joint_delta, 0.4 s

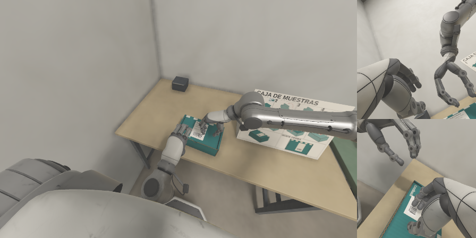R joints 75 51 -84 124 83 -40 3, 494 -7 921, -10 1 -100, 7 100 0, 36, tips 14 25 134, 25 76 136, 6 78 136, -11 77 131. L joints -19 19 -50 133 -87 -42 78, 406 86 985, 88 -8 -47, -47 -1 -88, 30, tips 15 -27 134, 25 -74 136, 6 -74 136, -12 -74 132. Torso joints 725. Base. Camera 127 27 1420, 61 22 -76, 33 -94 0

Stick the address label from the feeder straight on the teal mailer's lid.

R523655543579652476389499t500500500i500500500m500498500 L500500500499499500501499t500501500i500500500m500500500r500501500 B500500500
